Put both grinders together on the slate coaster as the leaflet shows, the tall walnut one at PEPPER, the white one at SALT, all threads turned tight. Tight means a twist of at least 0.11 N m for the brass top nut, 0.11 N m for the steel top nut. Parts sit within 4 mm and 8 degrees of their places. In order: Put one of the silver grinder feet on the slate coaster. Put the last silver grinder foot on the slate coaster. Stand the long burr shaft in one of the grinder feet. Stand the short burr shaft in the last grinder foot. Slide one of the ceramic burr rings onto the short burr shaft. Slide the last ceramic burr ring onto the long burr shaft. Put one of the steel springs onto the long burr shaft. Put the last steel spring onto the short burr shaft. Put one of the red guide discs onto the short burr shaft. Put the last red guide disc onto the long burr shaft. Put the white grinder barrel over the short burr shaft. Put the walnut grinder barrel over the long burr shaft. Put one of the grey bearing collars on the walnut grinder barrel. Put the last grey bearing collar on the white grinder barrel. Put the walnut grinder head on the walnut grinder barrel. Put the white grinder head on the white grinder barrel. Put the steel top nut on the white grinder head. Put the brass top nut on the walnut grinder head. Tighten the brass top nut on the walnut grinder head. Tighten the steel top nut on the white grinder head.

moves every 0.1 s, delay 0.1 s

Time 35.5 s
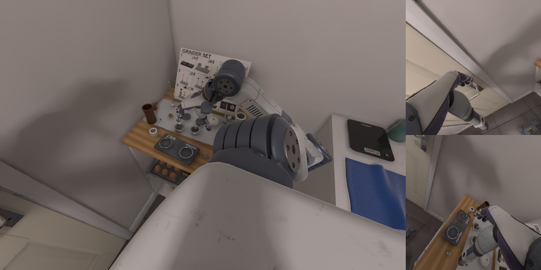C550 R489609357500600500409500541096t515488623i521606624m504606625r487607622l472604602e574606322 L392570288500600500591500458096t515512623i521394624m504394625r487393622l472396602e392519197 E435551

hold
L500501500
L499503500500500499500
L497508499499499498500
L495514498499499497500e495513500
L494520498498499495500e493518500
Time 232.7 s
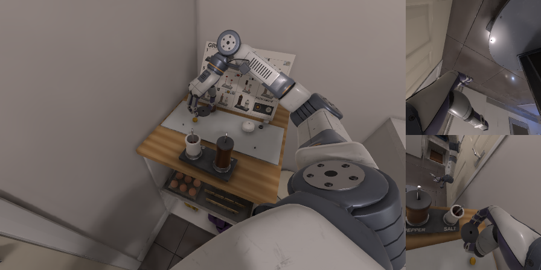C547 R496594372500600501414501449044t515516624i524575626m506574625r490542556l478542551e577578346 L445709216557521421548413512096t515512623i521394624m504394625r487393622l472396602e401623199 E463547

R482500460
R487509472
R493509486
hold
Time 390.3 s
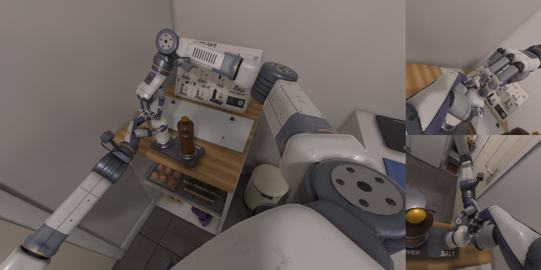C547 R456594369499600500425499434009t515534624i523559625m506557623r490540566l479539559e545561358 L455606369581509557558501418045t516486624i524428625m507424625r490457556l478458551e399609246 E463547

R503511502499553499500m500503503
R502511501499552500500e532491494
R501511500499549500500
R500511500499548499500t500501500m500504504
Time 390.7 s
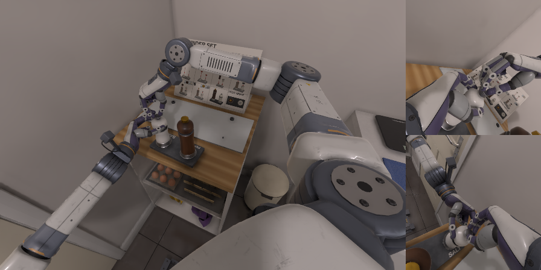C547 R456594370499600500400500494009t515534624i523559625m506557623r490540566l479539559e559558356 L455606369581509557557501418045t516486624i524428625m507424625r490457556l478458551e399610246 E463547

R500511500499548499500e498501500 Le500500500
R500511500499550499500m500505504
R500511499499552499500t501502500m501506504
R499510500499556499500m501502501 Lt501470493
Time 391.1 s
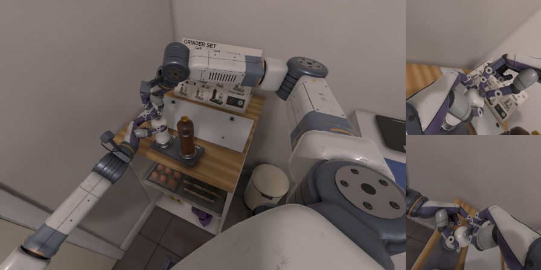C547 R456595369499600500418499558010t513535624i524559625m506560626r490540566l479539559e559557356 L455606369581509557557501418045t516486624i524428625m507424625r490457556l478458551e399610246 E463547

R498510501499558499500t503500501
R497510501500560499500t504500501m500498499e447499505
R497509501500556499500t505500501i500499500e447490502
R498502501500536498500t506499501m499497499e464487500 Le500500499
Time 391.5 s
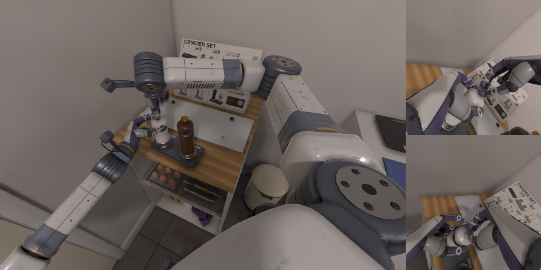C546 R456595369499600500484500599011t512536624i524560625m507562627r490540566l479539559e543556359 L455606369581509557558501418045t516486624i524428625m507424625r490457556l478458551e399610246 E463547

R499496501500512498500m499497498
R500496502500481499500t505499501i500498500m500496498
R501498501500456500500i500499500e542499500
R502499501500443501500t498500500m500497499
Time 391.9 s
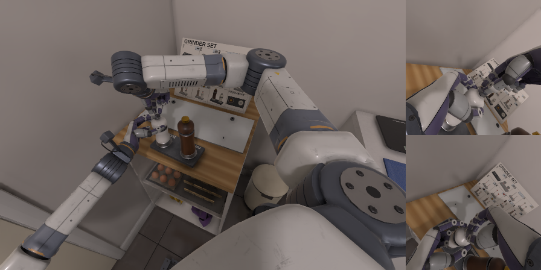C547 R456594369500600500505500600010t518534625i524559625m506561626r490540566l479539559e537552358 L456606368582508557557501418045t516486624i524428625m507424625r490457556l478458551e400610245 E463547

R502500501500441501500t497500499i500501500e552501494
R501500501500443501500m500501500
R500500501500446501500m500501500
R500500502500450501500
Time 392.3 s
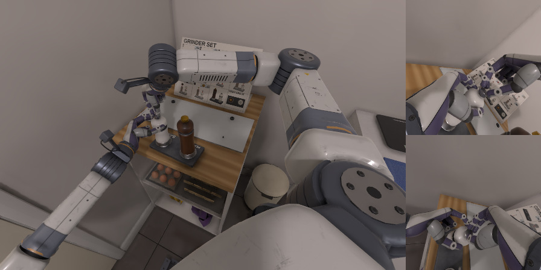C547 R456593369501600500432501574009t515535624i524559625m506558625r490540566l479539559e556552357 L455605368581509557557501418045t516486624i524428625m507424625r490457556l478458551e399609246 E463547

R500500503500451502500 Lt500470493
R500500502499451501500
R499500502499452501500
R499501502499451501500
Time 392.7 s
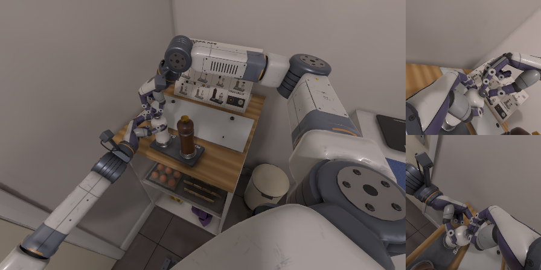C547 R457593369501600500401501514010t515534624i524559626m506559625r490540566l479539559e561555356 L455605369581509557557501418045t516486624i524428625m507424625r490457556l478458551e399609246 E463547

R499501502500448501500
R499501502500445501500
R498507501500459500500
R499513500
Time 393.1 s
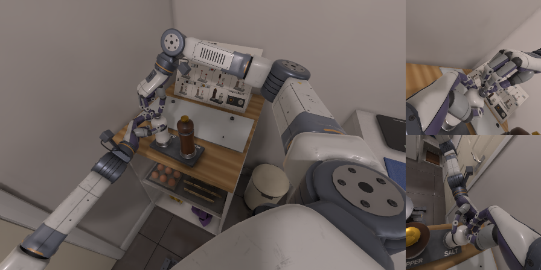C547 R457593369500600500417500445010t515534624i524559626m506559625r490540566l479539559e549559358 L455605369581509557557501418045t516486624i524428625m507424625r490457556l478458551e399609246 E463547

R501512500500514499500
R502511501500541499500e535497496
R502510502500552499500
R501510501500552500500
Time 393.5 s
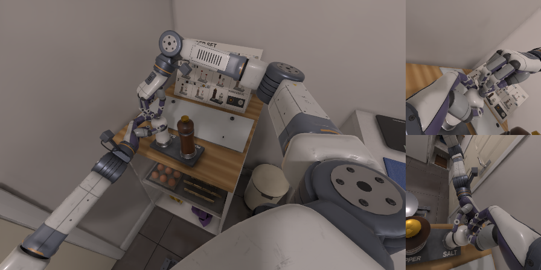C547 R456594370500600500412500453010t514534624i524558625m506559625r490540566l479539559e551560358 L455605369581509557557501418045t515486624i524428625m507423625r490457556l478458551e399609246 E463547

R500510500500550500500
R500510500499549500500t502501501
R500510500499549500500t503501501
R500510501499550499500
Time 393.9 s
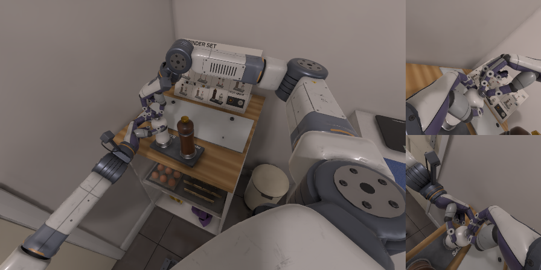C546 R456595369500600500402500520010t513534624i524558625m506559625r490540566l479539559e561557356 L455605369581509557557501418045t515486624i524428625m507424625r490457556l478458551e399610246 E463547

R499510500500552499500t504501500
R498510500500554499500i500502501
R498510500500557500500m500499500
R498510501500559500500t504501500
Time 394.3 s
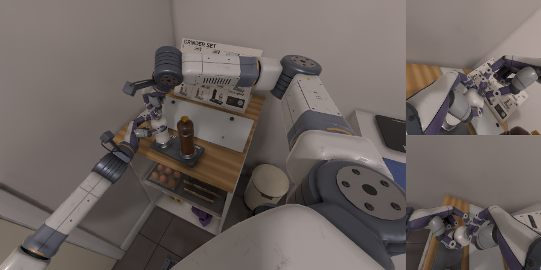C546 R456595369500600500439500579010t513535624i524559625m506560625r490540566l479539559e554556357 L455605369581509557557501418045t515486624i524428625m507424625r490457556l478458551e399610246 E463547

R497510501500559499500t505501500e444497503
R497506501500546499500m500499500e455489500 Le500500500
R498499501500524499500e475487499
R499496502500493499500t505501500m500498499
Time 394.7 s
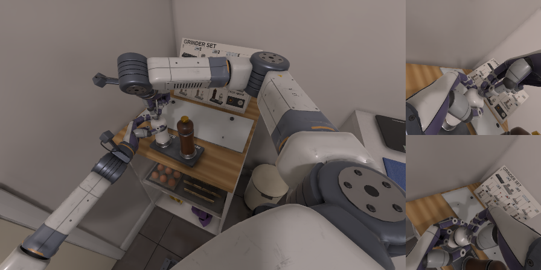C546 R456595369499600500510500599010t514535624i523559625m506560626r490540566l479539559e536553359 L455605369581509557558501418045t515486624i524428625m507423625r490457556l478458551e399609246 E463547

R500497502500465500500
R501497501501447501500
R502499500501441501500t497500500i500499500m500497499e553503496
R501500501501442501500m500499500
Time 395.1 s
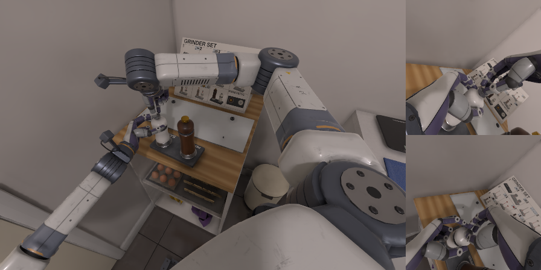C547 R456593369500600499475501597009t519535624i524560626m506559625r490540566l479539559e545552358 L455605368582509557557501418045t515486624i524428625m507424625r490457556l478458551e399609246 E463547

R500500502500446501500t497499500i500499499m500501500
R500501502500449501500
R500500502500450501500
R500500502499452501500
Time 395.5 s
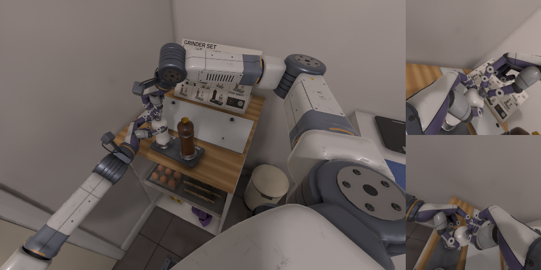C547 R457595369501600500414501552009t516535624i524559625m506559625r490540566l479539559e559555356 L455607368581509557557501418045t515486624i524428625m507424625r490457556l478458551e400610245 E463547

R500500503499452501500
R499501502499451501500
R499501502500448501500
R499501502500445501500
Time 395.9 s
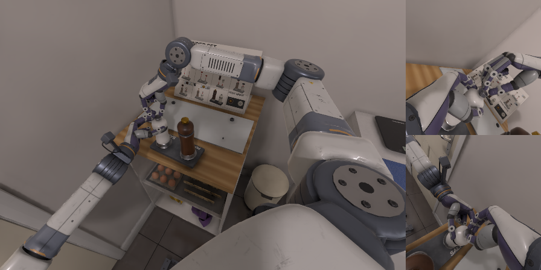C547 R457594369501600500400501496010t516534624i524559625m506559625r490540566l479539559e558558356 L456607369581509557557501418045t515486624i524428625m507424625r490457556l478458551e400610245 E463547

R499500501500452501500
R499500500499472500500
hold
R500500501500499500500
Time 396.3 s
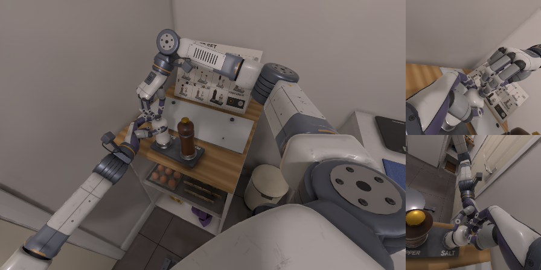C547 R457595369500600500426500432010t516534624i524559625m506559625r490540566l479539559e545561358 L456607368582508557557501418045t515486624i524428625m507424625r490457556l478458551e400610245 E463547

R500501501
hold
hold
hold
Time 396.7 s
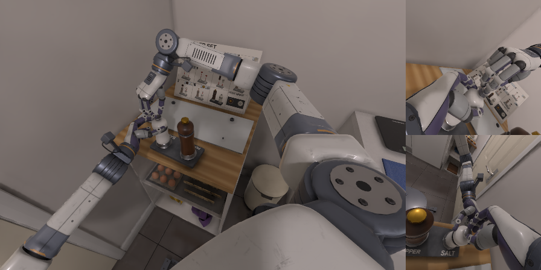C547 R456595369500600500427499432010t516534624i524559625m506559625r490540566l479539559e545561358 L456607368582509557557501418045t515486624i524428625m507424625r490457556l478458551e400610245 E463547

R500508501 Lt502470493
R500514501500504500500
R500512501500523499500
R501510501500544499500
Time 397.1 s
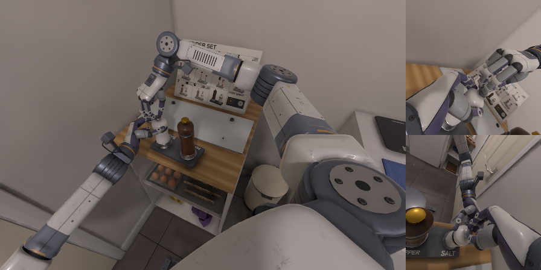C547 R456596369499600500424499435010t515534624i524559625m506559625r490540566l479539559e545562358 L455607369581509557557501418045t515486624i524428625m507424625r490457556l478458551e400610246 E463547

R502510501500553499500i500500501
R501510501500552500500m500499500e534491494
R500510500499549500500
R500510500499548500500t501501500
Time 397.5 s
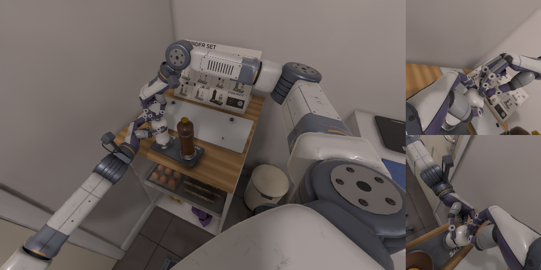C547 R456596370500600501400500499010t514534624i524558625m506559625r490540566l479539559e558560356 L455607369581509557557501418045t515486624i524428625m507424625r490457556l478458551e399610246 E463547

R500510500499549500500i500502500e502502499
R500510501500550499500t502501500m500499500e490504503
R499510500499551499500i500502501e478503505
R498510500499554499500t503501500i500502501e468501507
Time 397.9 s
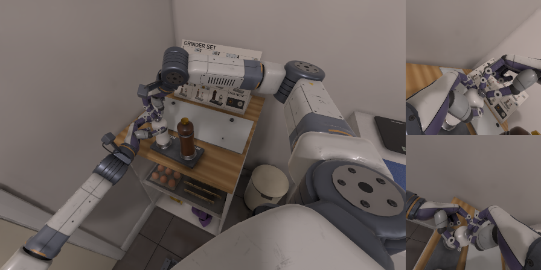C546 R456596369499600500422499563010t513534624i524558625m506560625r490540566l479539559e559558356 L455606369581509557557501418045t515486624i524428625m507423625r490457556l478458551e399609246 E463547

R498510501499557499500
R498510501500560499500t504501501
R498510500500559498500i501503501e443497502
R498504500500541498500e459489500
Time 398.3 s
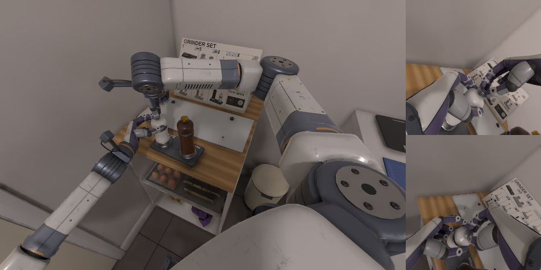C547 R456595369498600500490500599010t513534624i523558625m506559626r490540566l479539559e544557359 L455605369581509557558501418045t515486624i524428625m507423625r490457556l478458551e399610246 E463547

R499497501t505501500e482487500
R500496502500487499500
R500497502500460500500m500497498
R501499501500445500500t499500500i500499500
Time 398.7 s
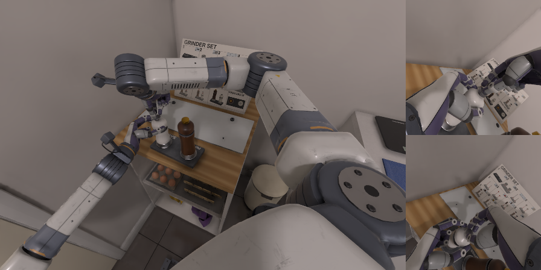C547 R456595369500600500500500600010t518535625i524561626m506560626r490540566l479539559e536554358 L456606368582508557557501418045t516486624i524428625m507424625r490457556l478458551e400610245 E463547

R502500501500441501500t497499500i499498499e552502495
R501500501500443501500m500501501
R500500501500446501500m500501501
R500501502500448501500
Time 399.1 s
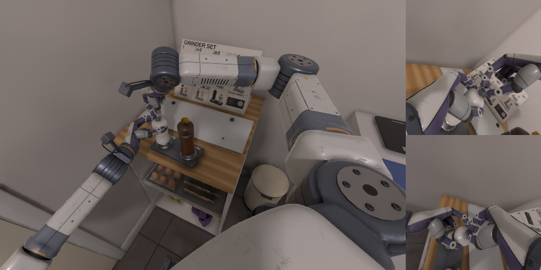C547 R456595369501600500429501570009t515535625i523559625m506559625r490540566l479539559e555555357 L455607368581509557557501418045t516486624i524428625m507424625r490457556l478458551e400610245 E463547

R500501503499451501500
R500500503499452501500
R500500502499452501500
R499501502499451501500e482505504
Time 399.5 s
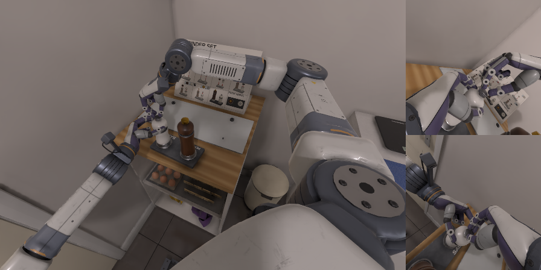C547 R457595369501600500400501509009t515535625i523559625m506559625r490540566l479539559e560558356 L455607368581509557557501418045t516486624i524428625m507424625r490457556l478458551e400610245 E463547

R499501502500448501500
R499501502500445501500
R499505501500456500500
R499513500500477500500
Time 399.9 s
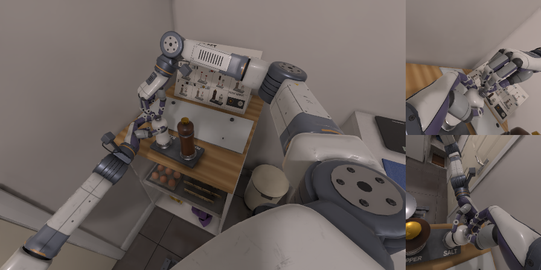C547 R456595369500600500420500440009t515535625i523559625m506559625r490540566l479539559e550560357 L456607368581509557557501418045t516486624i524428625m507424625r490457556l478458551e400610245 E463547

R500513500500508500500
R502511501500536499500e533500496
R502510502500551499500i501501501e542495494
R501510501499552499500t501500500e536491494
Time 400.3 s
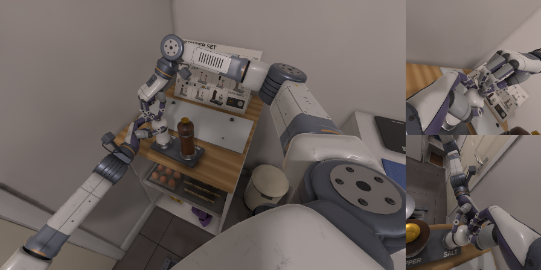C546 R456596370500600500410500457009t514535624i523558625m506559626r490540566l479539559e550561358 L455607369581509557558501418045t515486624i524428625m507424625r490457556l478458551e400610246 E463547

R500510501499550500500e525491495
R500510500499547500500t502500500e518492496
R500510500500546500500i500503501e508492498
R500510500500547499500e496492501
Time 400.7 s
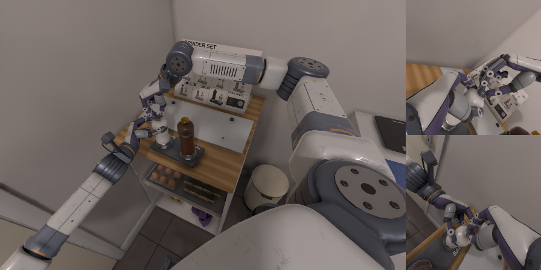C546 R456596370500600500401500516009t514534624i524557625m506559626r490540566l479539559e561557356 L455607369581509557557501418045t515486624i524428625m507424625r490457556l478458551e400610246 E463547

R499510500500550499500t503501500
R499510500499553499500
R498510500500556500500i501504501
R498510500500559500500t504501500e452500507
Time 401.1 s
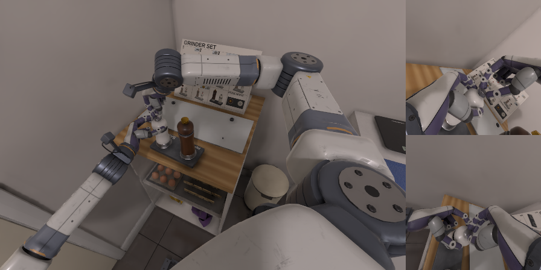C546 R456596369500600499441500580009t514534624i523558625m506559626r490540566l479539559e556554357 L455607369581509557558501418045t515486624i524428625m507424625r490457556l478458551e399610246 E463547

R498510500500560499500e445500505
R497508501500553499500i500504502e449493501 Le500500500
R497501501500532499500t504501501e466487499
R499496501500506499500t505501501
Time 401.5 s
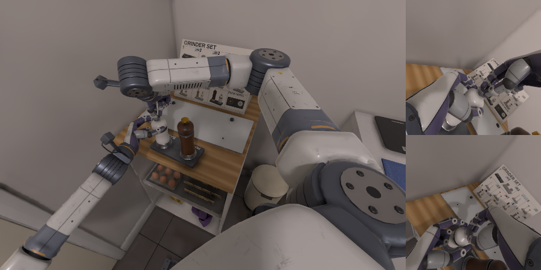C546 R456596369499600500511500599010t514535624i524559625m506560626r490540566l479539559e537552359 L455607369581509557558501418045t515486624i524428625m507424625r490457556l478458551e400610246 E463547

R500496502500475500500m500498499
R501497501500453500500
R502499501500442500500t498500500i500498499m500497498
R501500501500441501500i500497499m500500499
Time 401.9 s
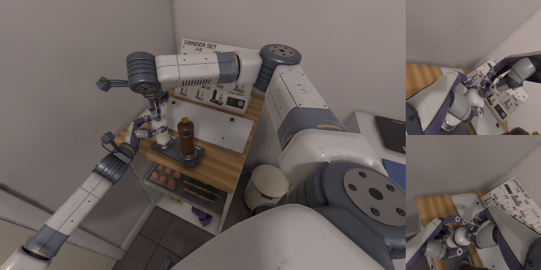C547 R456595369501600499473501596010t518535625i524562627m506559625r490540566l479539559e543550358 L455607368581509557557501418045t516486624i524428625m507424625r490457556l478458551e400610245 E463547

R500501502500444502500t497499499m500501500
R500500502500448502500m500501501
R501500502500450502500
R500500502500452501500e510504498
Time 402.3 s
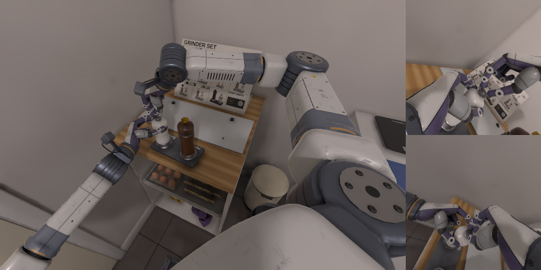C547 R457595369501600500414501550010t515535624i524559626m506559625r490540566l479539559e559553356 L455607368581509557557501418045t516486624i524428625m507424625r490457556l478458551e400610245 E463547

R500500502500452501500
R499500502500453501500
R499501502499452501500e479517504
R499501502499449500500
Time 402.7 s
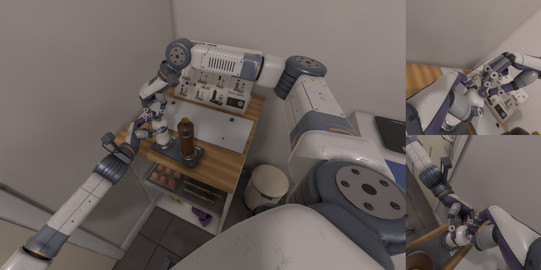C547 R457595369501600500401501486010t515534624i524559626m506559625r490540566l479539559e559556356 L456607369581509557557501418045t516486624i524428625m507424625r490457556l478458551e400610245 E463547

R499501502500446500500
R499501501500461501500
R499501500500482501500
hold
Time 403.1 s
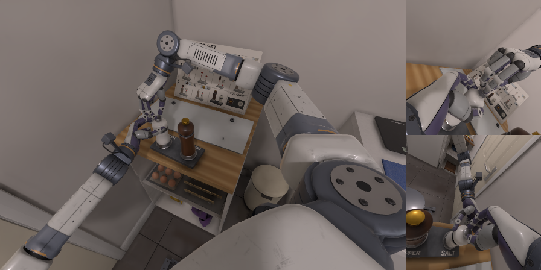C547 R457595369500600500425500434010t515534624i524559626m506559625r490540566l479539559e546561358 L456607368582509557557501418045t516486624i524428625m507424625r490457556l478458551e400610245 E463547

hold
R500500501500500499500
hold
hold
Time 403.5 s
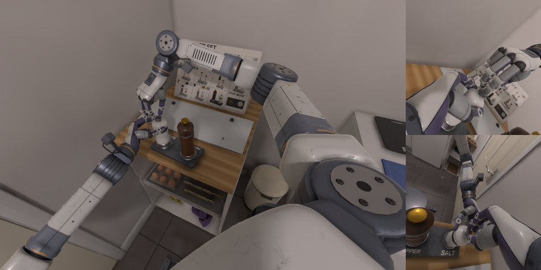C547 R456595369500600500427500431010t515534624i524559626m506559625r490540566l479539559e545561358 L456607368581509557557501418045t516486624i524428625m507424625r490457556l478458551e400610245 E463547

R500508501
R500514501500504500500
R500513501500523500500
R501510502500544499500
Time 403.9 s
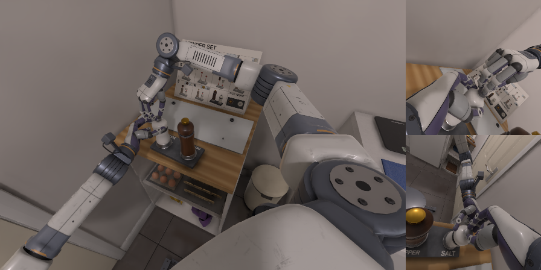C547 R456597369499600500424500435010t515534624i524558625m506559625r490540566l479539559e545562358 L455607369581509557558501418045t516486624i524428625m507424625r490457556l478458551e400610245 E463547

R502510502500552499500i500501500e541494494
R502510501500550500500t501501501
R501510501499548500500i500502500
R500510500499548500500
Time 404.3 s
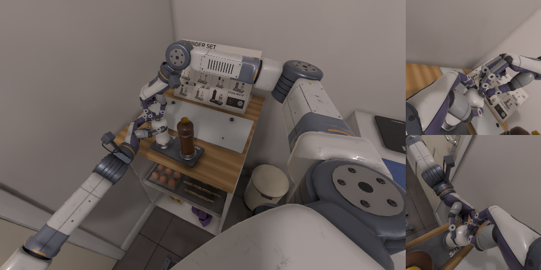C547 R456596370500600501400500498010t514534624i524558625m506560626r490540566l479539559e558559356 L455607369581509557558501418045t515486624i524428625m507424625r490457556l478458551e400610246 E463547

R500510500499548499500
R499510500500549499500
R498510501500551499500t503500500i500501501
R498510501500554499500m500498499
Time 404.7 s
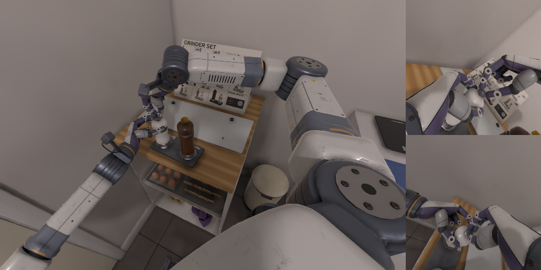C547 R456596369500600500420500561010t513535625i524559625m506560626r490540566l479539559e560556356 L455607369581509557558501418045t515486624i524428625m507424625r490457556l478458551e399610246 E463547

R498510501499558500500
R498510501500560500500t504500500
R498510501500560499500e444500503
R498505500500544498500t505501500i500503501e458490501
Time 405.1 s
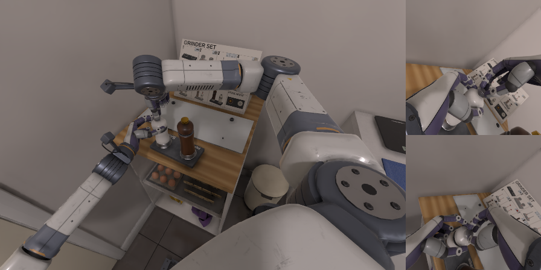C546 R456596369498600500488500599010t513534624i523558625m506560625r490540566l479539559e545556359 L455606369581509557558501418045t515486624i524428625m507424625r490457556l478458551e399610246 E463547

R498498501e478482499
R499496502500489499500i501502501e509483500
R501496501500463500500m500496498
R502497500500446500500
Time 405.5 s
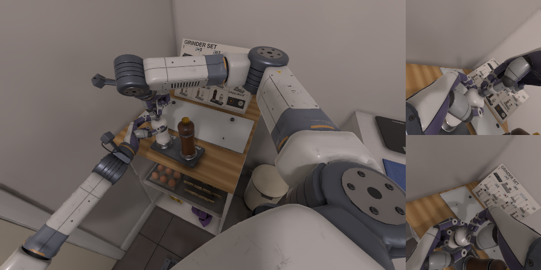C547 R456595369500600500501500600011t518535624i524561626m506561626r490540566l479539559e536551358 L456606368582508557557501418045t516486624i524428625m507424625r490457556l478458551e400610245 E463547

R502499501500442500500t498500501i500499500
R501500502500443501500t497500500i499498499m500501500
R500501502500446501500m500502501
R500500502500448501500 Lt500470493i498512498m499517495
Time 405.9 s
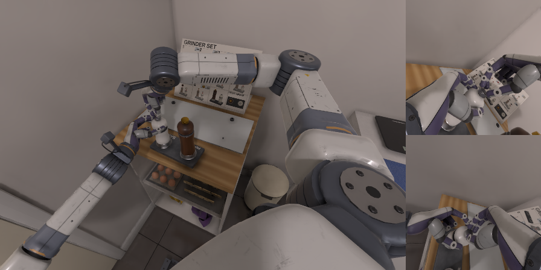C547 R456595369501600500430501572009t516535625i524559626m506558624r490540566l479539559e555553357 L455606368581509557557501418045t516486624i524428625m507424625r490457556l478458551e400610245 E463547

R500500502499450501500
R500499503499452502500
R500500503499452501500
R500500502500452501500
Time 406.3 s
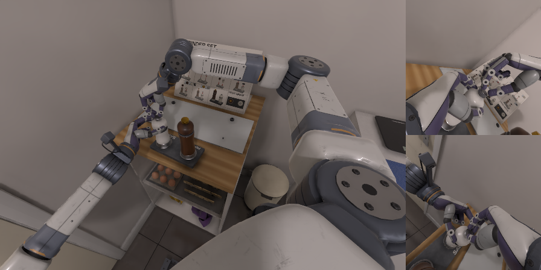C547 R457595369501600500401501510009t515535624i523559625m506559625r490540566l479539559e561556356 L455606369581509557557501418045t516486624i524428625m507424625r490457556l478458551e400610245 E463547

R499501502500449501500
R499501502500444500500
R499505501499453500500
R498511500499474500500
